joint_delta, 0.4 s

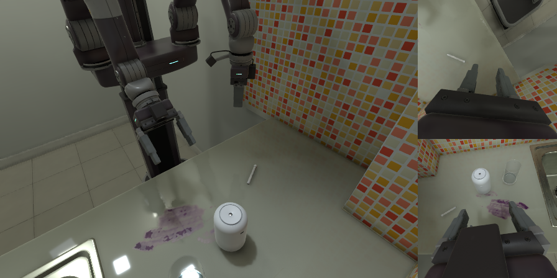R joints -4 24 37 100 0 -28 -2, 566 -153 203, 73 5 -68, 9 -100 3, 94. L joints -8 38 6 97 0 40 52, 487 130 210, -1 0 -100, -70 71 1, 42. Torso joints 834. Camera 946 -288 552, -65 41 -63, 57 82 -6

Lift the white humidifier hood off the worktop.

R480692509312501356515500 L508604503407495483662488
